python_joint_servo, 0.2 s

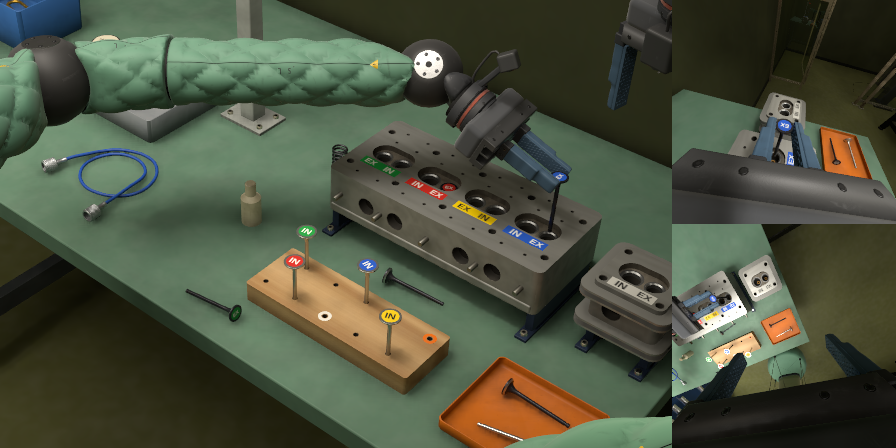R joints 112 32 -91 80 -74 104 -131, 871 -158 425, 0 0 -100, 0 -100 0, 110. L joints 79 37 -78 82 -53 39 -53, 967 39 200, 26 -89 -38, -96 -27 -1, 23. Torso joints 635. Camera 31 -675 1040, 49 60 -63, 78 -62 2
right.servo_j([1.955, 0.563, -1.586, 1.389, -1.288, 1.808, -2.283])
right.gripper.move(0.110)
left.servo_j([1.387, 0.653, -1.363, 1.439, -0.918, 0.687, -0.918])
left.gripper.move(0.023)
torso.move(0.635)

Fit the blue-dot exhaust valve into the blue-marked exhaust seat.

right.servo_j([1.956, 0.564, -1.586, 1.392, -1.288, 1.808, -2.282])
left.servo_j([1.359, 0.650, -1.359, 1.434, -0.922, 0.677, -0.940])
left.gripper.move(0.000)
